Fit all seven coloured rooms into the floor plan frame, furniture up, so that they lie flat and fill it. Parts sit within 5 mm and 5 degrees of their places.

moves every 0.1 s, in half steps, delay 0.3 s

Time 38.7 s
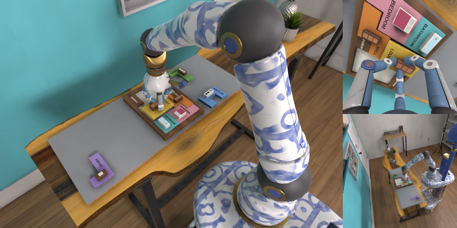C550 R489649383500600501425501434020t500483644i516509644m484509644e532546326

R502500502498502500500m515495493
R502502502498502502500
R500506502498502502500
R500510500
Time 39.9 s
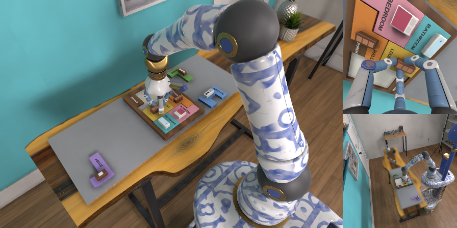C550 R489653383499600500424499435020t500484644i516510644m484510644e531547327

hold
Ri484495493
Rt500505498i488496495m512496495
Rt500502499i496499498m504499498
R500502500t500499500i501500500m499500500
Rt500499500i501501500m499501500
Rt500498500i501501500m499501500
Rt500498500i501501500m499501500
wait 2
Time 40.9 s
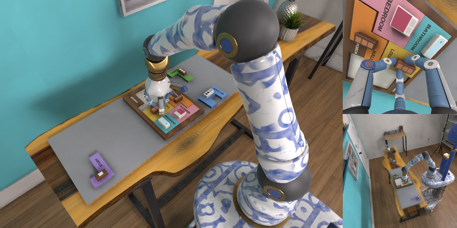C550 R489654383499600500424499435024t500482644i518510644m482510645e531548327

R500498500
R500490500
R500480500t500498501
R500468498t500496501i501501501m499501501
R497462494t500497501
R489472481t500497501i502501501m498501501
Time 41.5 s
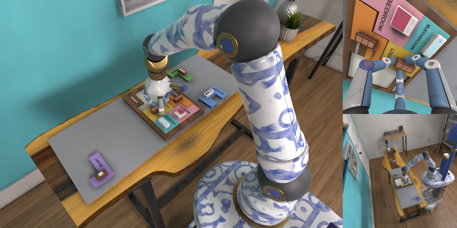C550 R489653383499600500424499435026t500481644i519511644m481511645e531547327

R478488463t500498501i502501501m498501501
R459496436t500498501
R444498414
R436500401t500499501
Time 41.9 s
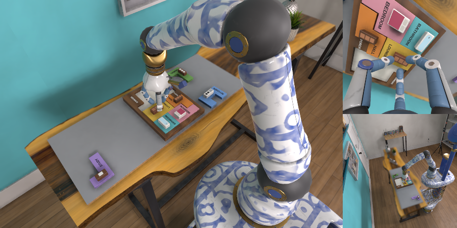C550 R488646380499600500424499435031t500477645i520512645m480512646e533545324

R433500399498498500500i501500501
R435500397
R435500397
R433500395
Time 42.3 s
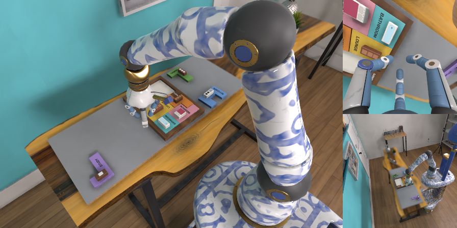C550 R475646361499600500424500435033t500475646i521512646m479512646e532544318

R433500397e468510467
R438502400498498498500
R441506406
R452514429
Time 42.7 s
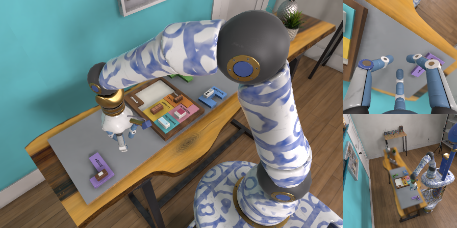C550 R461646339500600500424500435034t500475647i522512647m479512646e528545312

R468520450
R484516474
R494510491
hold
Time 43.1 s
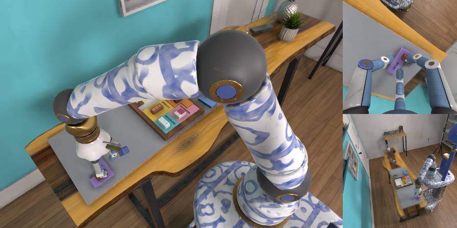C550 R449649321501600500425500434034t500475647i522512647m479512646e520548306

hold
hold
R502510502
R502520502
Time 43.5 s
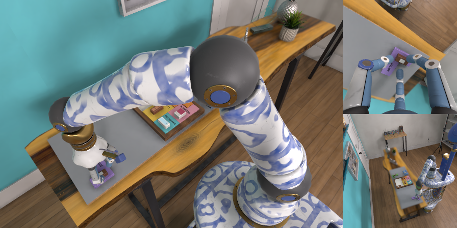C550 R448650319500600499425500434034t500475647i522512647m479512646e518549305

R500524500
R498522500t500503500i497499500m502499500
R500518500t500503499i496498499m502498499
R500510500t500507497i490495496m509495496
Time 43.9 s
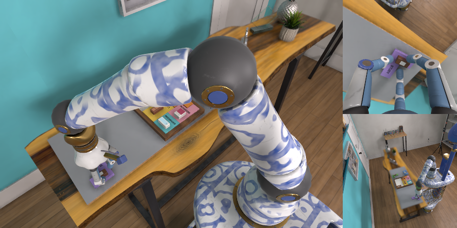C550 R448653319500600499425500434034t500475647i522512647m479512646e518550305

Rt500501500i498499499m501500500
Rt500505498i494496497m506497498
Rt500507498i491495496m509495497
Rt500512495i485492492m514492492
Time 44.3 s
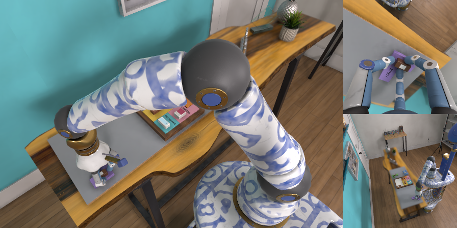C550 R448657319500600499425500434023t500480645i516509645m483509644e516551305

Ri486493492m514492492
Rt500511495i485492492m515492492
R500494500
R502484500
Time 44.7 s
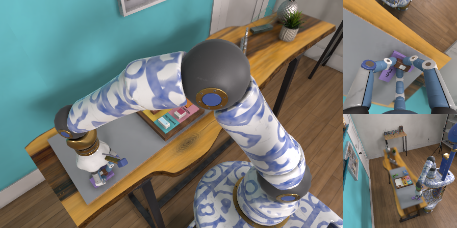C550 R448657319500600499425500434017t500483644i514508644m485508644e516551305

R502468500t500509496
R500452500
R500448502
R500456502
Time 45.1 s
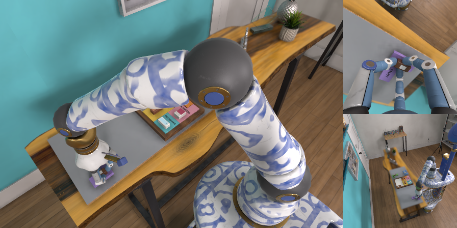C550 R448654319500600499425500434016t500484644i514507644m485508644e517550305

R500470500
Ri485494492m515494492
hold
hold
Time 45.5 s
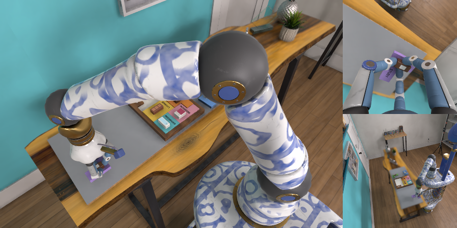C550 R448644319500600499425499434016t500484644i514507644m485507644e521548305

R505500507
R511500520
R526498547502500500500
R540498573
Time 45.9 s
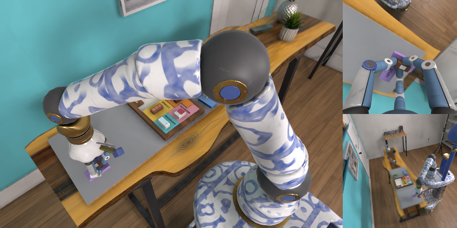C550 R448644319500600499425500434016t500484644i514507644m485508644e521548305

R553498593
R559500606
R560500612i485495492m515495492
R562500612
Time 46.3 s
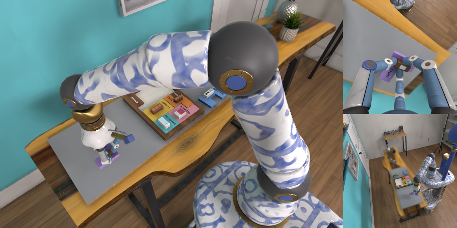C550 R455644331500600500425500434016t500484644i514507644m485508644e524546308

R562498612502502500500e512498526
R562498612e508502527
R562500612
R562500612502500500500
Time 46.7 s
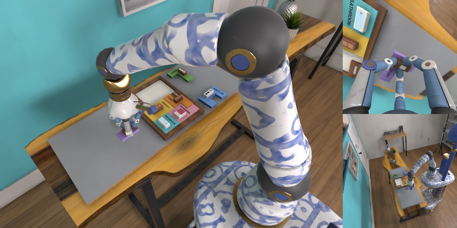C550 R468644355500600499425500434016t500485644i514507644m485508644e529545315

R560498612
R560498610502502502500
R562500608
R559500602i484495492m516495492
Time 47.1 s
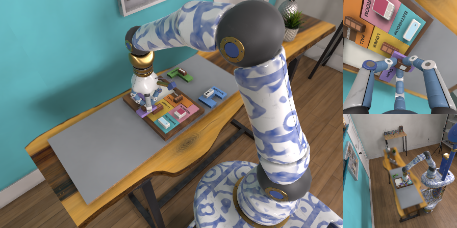C550 R481643379500600500424499435016t500485644i514507644m485508644e531546323

R545504582
R531510556
R515520530
R506526509
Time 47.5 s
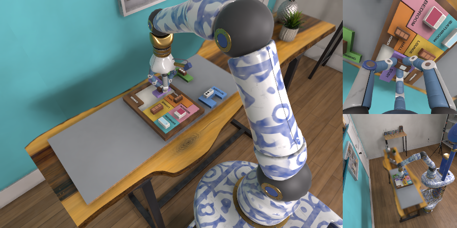C550 R494644402499600500424499435016t500485644i514507644m486508644e532550334

R500522500
R500514498502500500500
hold
R500502500
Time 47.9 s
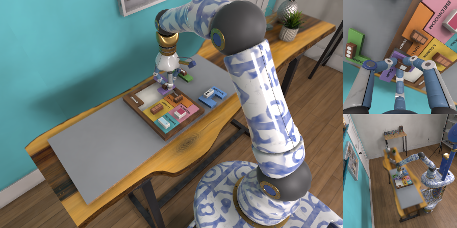C550 R497648407499600500424499435016t500485644i514508644m486508644e531553340

hold
Ri483496492
hold
R500500500498502502500
R500502500497502505500m517495491
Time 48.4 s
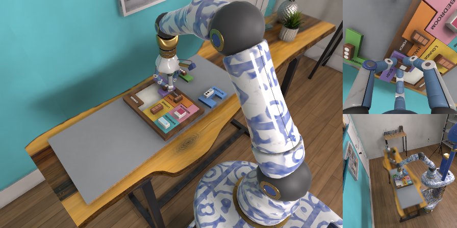C550 R497650407499600501424500435016t500485644i514508644m486508644e531554340

R500506500
R500510500
R500512500i483495491
R502512502
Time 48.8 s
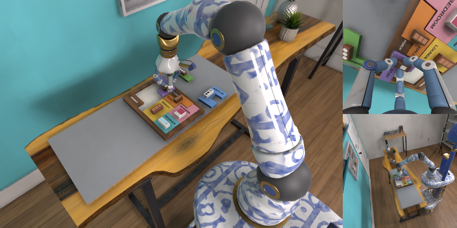C550 R497650407497600500423497436016t500485644i514508644m486509644e531554340

R504510501
R504508501t500507497
hold
R500504500i482495491
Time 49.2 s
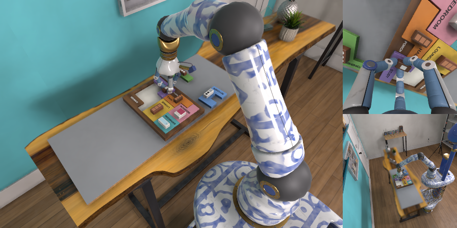C550 R497653407497600499423497436016t500486644i514508644m486509644e531554341

hold
hold
R500502500t500505498i487496494m513496494
Rt500502499i495499498m505498498
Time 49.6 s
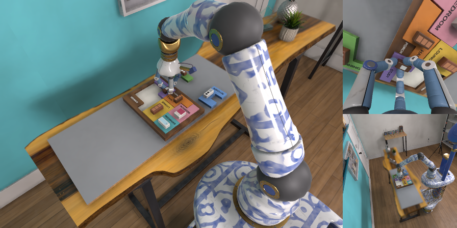C550 R498654407497600500423497436016t500486644i514508644m486509644e531555342

Rt500499500i501500500m499500500
Rt500499500i501501500m499501500
Rt500498500i501501500m499501500
Ri501501500
Rt500498500
hold
R500498500i501501500
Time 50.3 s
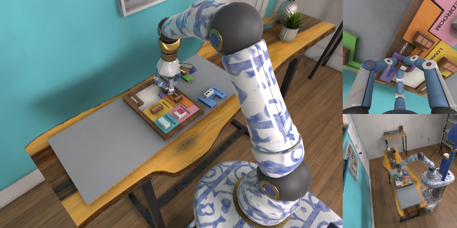C550 R498654407497600500423497436021t500484644i516509645m483510645e531555342

R500490500t500499500
R500480500i500501500
R502468500
R503460504500502500500t500499500i501501500m498501500e500494490
R507470521500508500500t500496502i503501501m497501501
R514488540500518498500t500494502i504502501m496502501
